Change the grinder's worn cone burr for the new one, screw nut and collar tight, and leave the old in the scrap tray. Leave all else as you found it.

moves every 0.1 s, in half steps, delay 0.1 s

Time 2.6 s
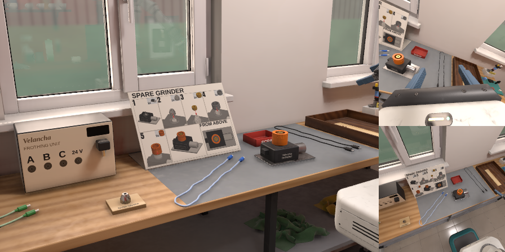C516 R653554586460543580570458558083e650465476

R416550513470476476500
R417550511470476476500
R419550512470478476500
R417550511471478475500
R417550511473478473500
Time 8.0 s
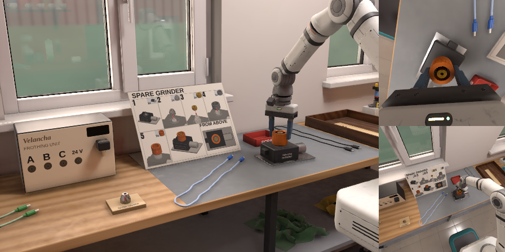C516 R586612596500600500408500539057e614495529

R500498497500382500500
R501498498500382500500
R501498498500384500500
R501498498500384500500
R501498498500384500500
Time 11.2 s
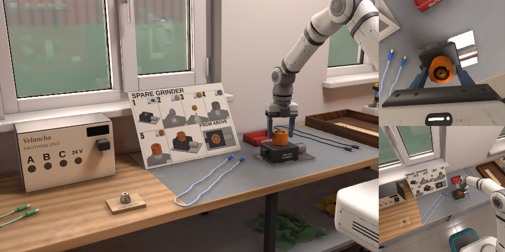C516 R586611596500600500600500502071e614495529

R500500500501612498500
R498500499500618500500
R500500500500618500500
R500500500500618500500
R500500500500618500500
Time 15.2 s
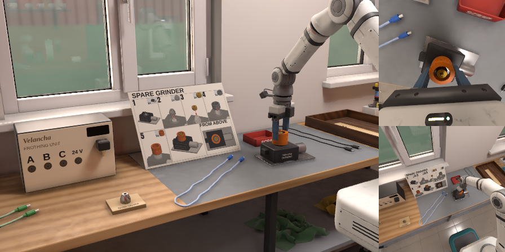C516 R586612596500600500559500581057e614495529

R498500499500388500500
R498500499500382500500
R498500499502382501500
R498500499502382501500
R498500499502380501500
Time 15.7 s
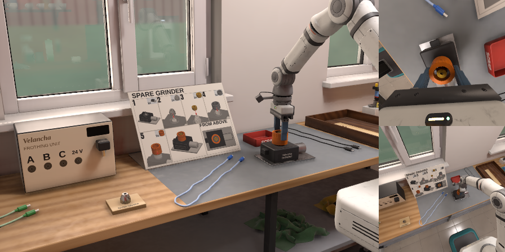C516 R586611596500600500474500596057e614495529

R498500499502380501500
R500500497502382501500
R500500497500382503500
R500500497500380503500
R500500497500380503500
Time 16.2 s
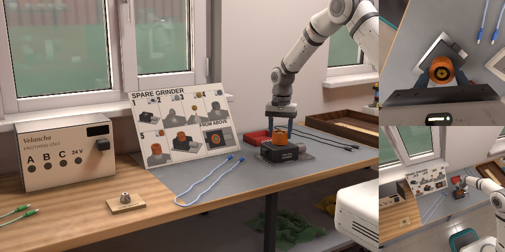C516 R586611596501600500404501527057e614495529

R500500497500382503500
R500500497500382503500
R501500496499382502500
R501500496499380502500
R501500496499380502500
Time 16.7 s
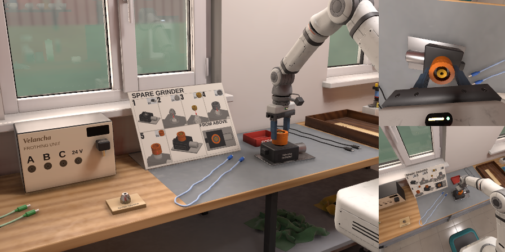C516 R585611596501600501435501424057e614495529

R502500497499382502500
R502500497499382502500
R502500497499382502500
R501500498497382500500
R501500498497382500500
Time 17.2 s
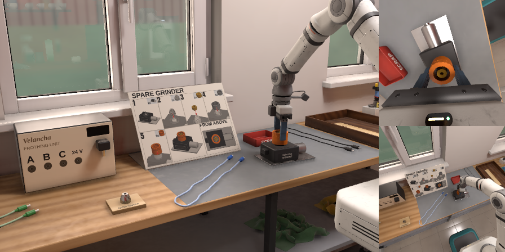C516 R585611596500600501521501402057e614495529

R501500498497380500500
R501500498498380499500
R501500498498382499500
R501500498498382499500
R500500500500392500500
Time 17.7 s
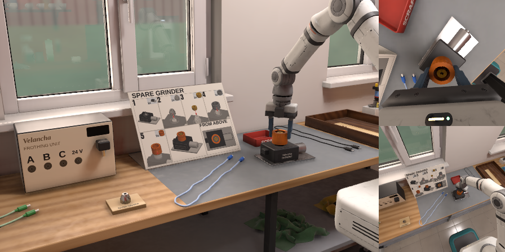C516 R585611596500600500597501477057e614495529

R500500500500414500500
R500500500500446500500
R500500500500474500500
hold
hold
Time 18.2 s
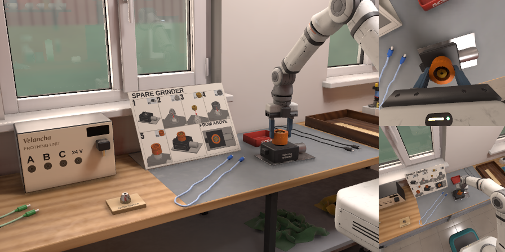C516 R586611596500600500598500520057e614495529

hold
hold
hold
R499500502
hold
hold
R499500502500500500514
R499500502500500500513
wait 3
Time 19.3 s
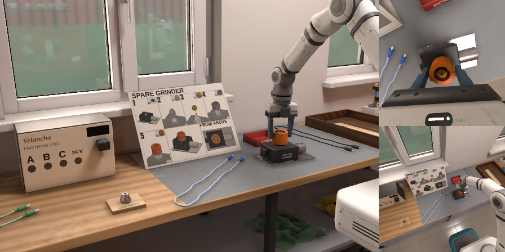C516 R585611596500600500598500520070e614495529

hold
R500498500500516500500
R500498500500542500500
R500498500498572499500
R500500500498596499500
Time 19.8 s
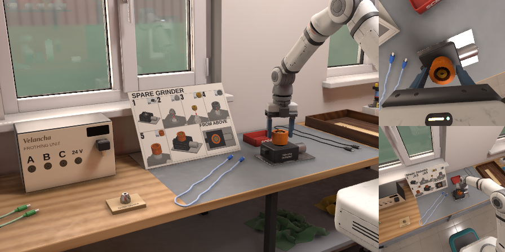C516 R585611596500600500600500502070e614495529

R500500500500612500500
R501500498500618500500
R501498498500618500500
R500500500498618499500
R500500500498620499500
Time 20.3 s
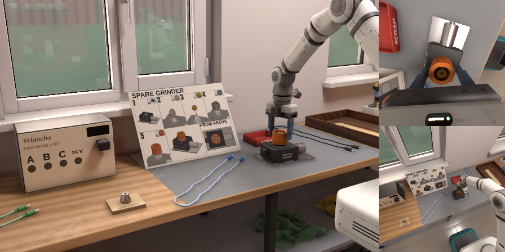C516 R585611596500600500558500419070e614495529

R500500500500620500500
R500500500500618500500
R500500500500618500500
R500500500498618499500
R500500500498618499500
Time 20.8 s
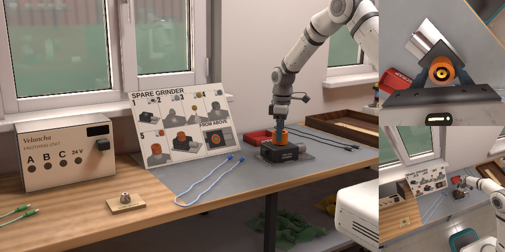C516 R585611596500600500460500408070e614495529

R500498500500618500500
R500500500500620500500
R501498498500620500500
R501500498500620500500
R500500500500618500500
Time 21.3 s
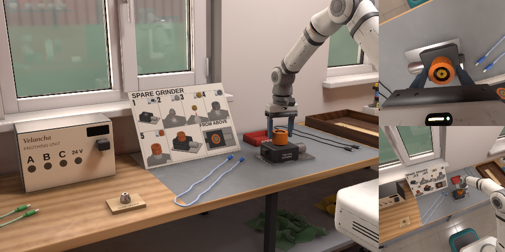C516 R585611596500600500400500497070e614495529

R500500500500618500500
R500500500498618499500
R500498500500618500500
R498500499500618500500
R500498500500620500500
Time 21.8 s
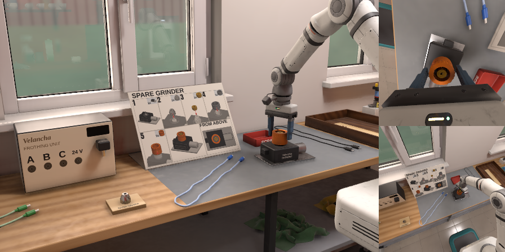C516 R585611596500600500446500584070e614495529

R500500500500620500500
R500500500500618500500
R501500498500618500500
R500498500500618500500
R500498500500606500500
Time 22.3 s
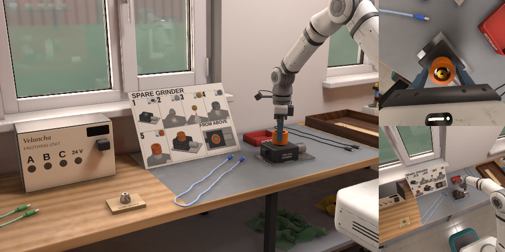C516 R585611596500600500544500590070e614495529

R500500500500584500500
R500500500500556500500
hold
R500500500500508500500
hold
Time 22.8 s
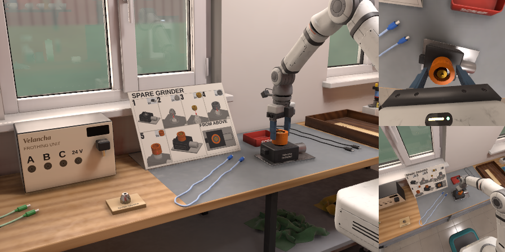C516 R585611596500600500577500563070e614495529

R500500500500500500477
hold
hold
hold
hold
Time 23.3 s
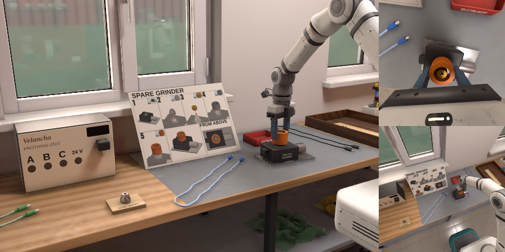C516 R585611596500600500578500563058e614495529

hold
R501498498500484500500
R501498498500458500500
R501498498500428500500
R501498498500402500500
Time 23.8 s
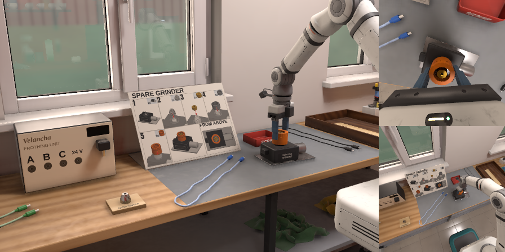C516 R585611596500600500565500576058e614495529

R501498498500388500500
R500498500502382501500
R500498500502382501500
R500498500502380501500
R500498500502382501500
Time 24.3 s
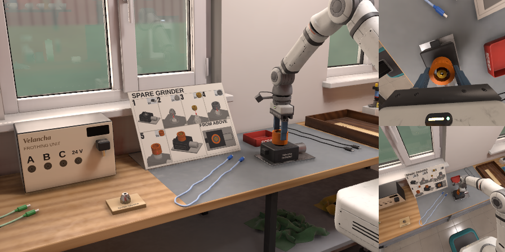C516 R585611596500600500464500593058e614495529

R500498500502382501500
R500498500500382503500
R500498500500380503500
R500498500500380503500
R500498500500382503500
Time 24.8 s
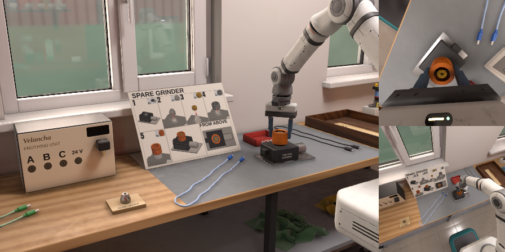C516 R585611596501600500401501517058e614495529

R499498502500382503500
R499498502500382503500
R499498502500380503500
R499498502499380502500
R497498500499382502500
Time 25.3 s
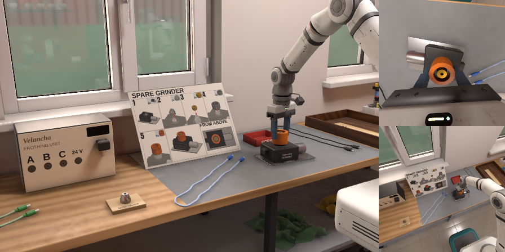C516 R586611596501600500435501424058e614495529

R497498500499382502500
R497498500499382502500
R497498500499380502500
R498498499499380502500
R498498499499382502500
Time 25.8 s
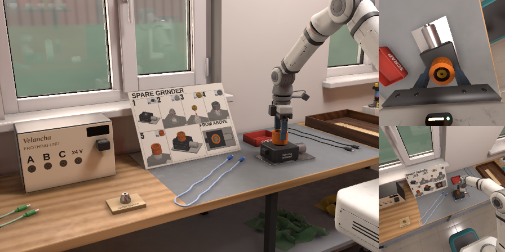C516 R586611596500600501521501402058e614495529

R498498499499382502500
R498498499499382502500
R498498499499380502500
R498496499498380499500
R498496499500394500500
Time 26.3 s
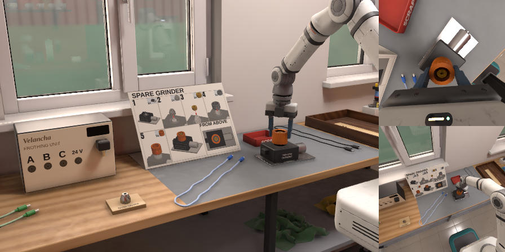C516 R585611596500600500597500478058e614495529

R498494499500416500500
R501494498499446502500
R500496500500474500500
hold
hold
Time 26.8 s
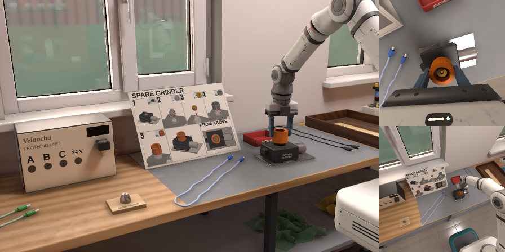C516 R585610596500600500598500520058e614494529

R501500498
hold
R500496500
R500490500
R500480500
R501470498
R500460500
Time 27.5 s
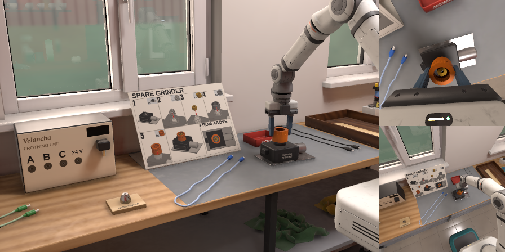C516 R585608596500600500598500520058e615493527

R500456500
R500460500
R500466500
R500476500
R500484500
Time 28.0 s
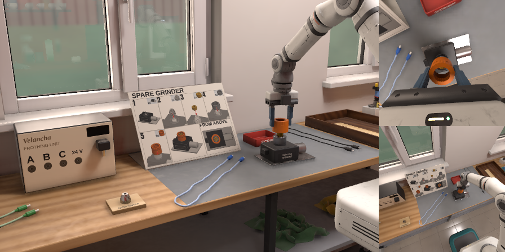C516 R585598596500600500598500520058e616489524

hold
hold
hold
R507496501500502500500
R519494502500506500500
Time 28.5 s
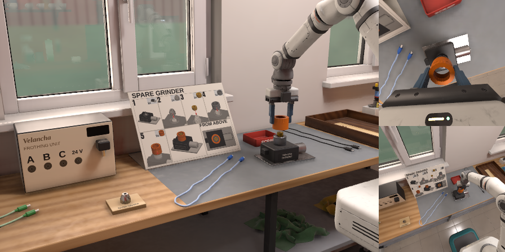C516 R586597596500600500598500519058e617489524

R542492505500512500500
R564494510500520500500
R588500514500528500500
R604510516500534500500
R612522517500536500500
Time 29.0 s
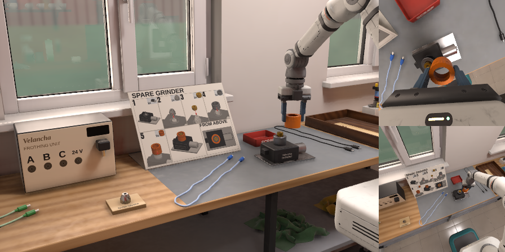C516 R600596598500600500600500504058e622487524

R609534517500538500500
R606546515498538499500
R603556515498536499500
R597560516501534498500
R590562515501530498500
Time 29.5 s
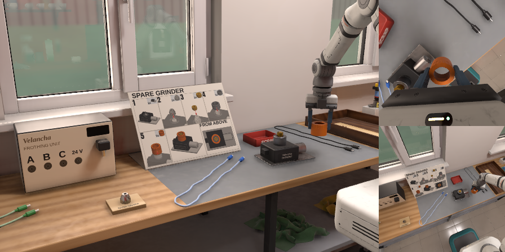C516 R629608603499600499595500469058e636491531

R571564510501524498500
R551570507500518500500
R526566503
R510558503
R502540501501500498500
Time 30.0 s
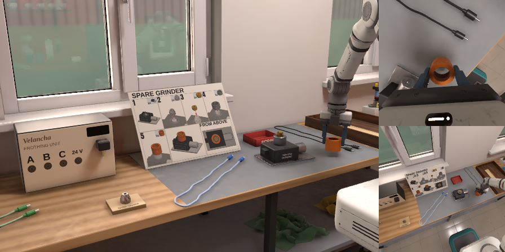C516 R640625605500600500590500457058e642500540

R500526500
hold
R500504497
hold
hold
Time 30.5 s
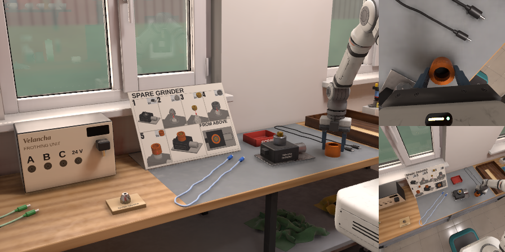C516 R640628605500600500590500457058e641502541

R500502500500500500520
hold
hold
hold
hold
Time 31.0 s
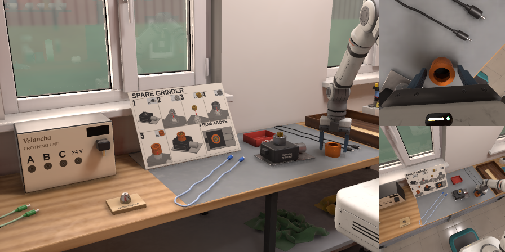C516 R640628605500600500590500457078e641502541

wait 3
R500492500
R500484500
R498468499
R497456498500500500496
R486444499504498498500
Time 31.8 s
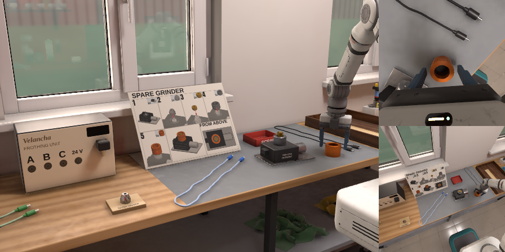C516 R640623605500600501590500457077e641498538

R472438496509494495500
R449436493516488492500
R432438492523486490500
R418442491529482490500
R409444489530480491500
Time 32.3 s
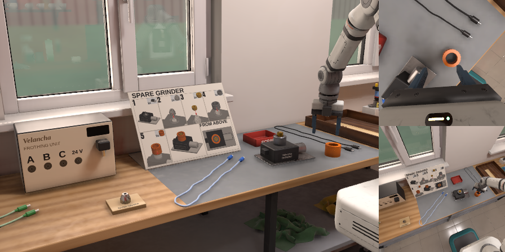C516 R627608603506598516594500466074e633487526

R406446487530480491500
R405450488532480492500
R402460489533480493500
R397472488533480493500
R400488487531480494500
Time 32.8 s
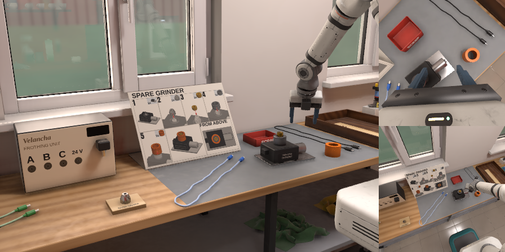C516 R603597600508589544598500483074e623479513

R406500490528480497500
R426510490521484499500
R448516492516490500500
R472518496510494500500
R487516500
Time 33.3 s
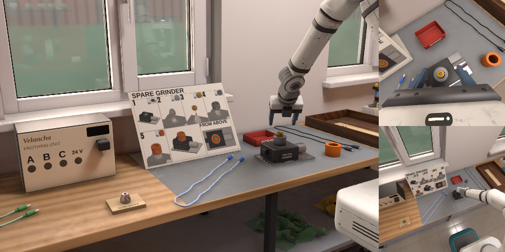C516 R586599598503580560600500494074e614481511

R497508500
hold
hold
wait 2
R500504500
R500510500
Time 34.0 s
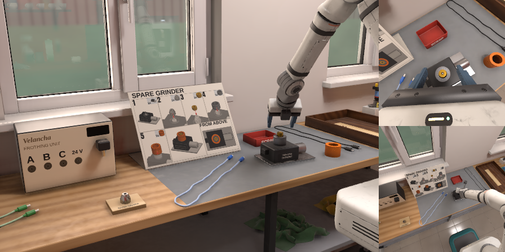C516 R585600598503580560600500495074e614482512

R500520500
R500526500
R502534501
R502538501
R502538501
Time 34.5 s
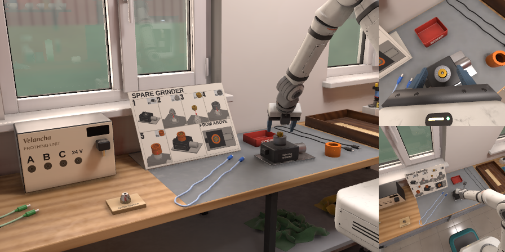C516 R586606598503580560600500495074e611485516

R500532500
R500522500
R500514500
R500506500
hold
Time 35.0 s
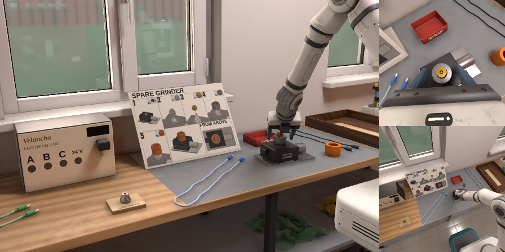C516 R586613598503580560600500495074e610488519

hold
R500500500500502500464
hold
hold
hold
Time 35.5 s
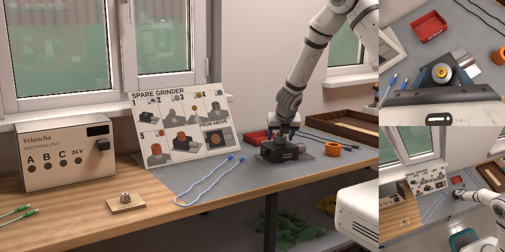C516 R586613599503580560600500494064e609488519

hold
hold
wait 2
R500498500
R500494500
R500488500
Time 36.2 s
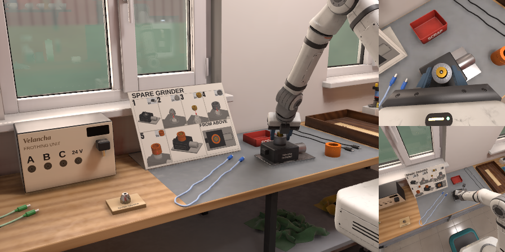C516 R586613599503580560600500494048e609488519

R501478498
R501470498
R501460498
R500452500
R500454500
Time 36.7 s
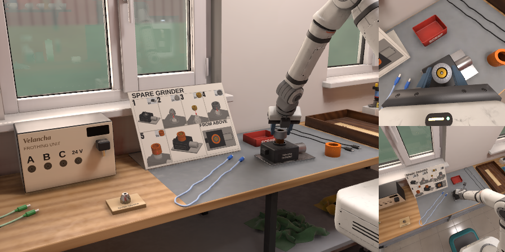C516 R586606598503580560600500494048e611485516

R500462500
R500474500
R500482500
hold
hold
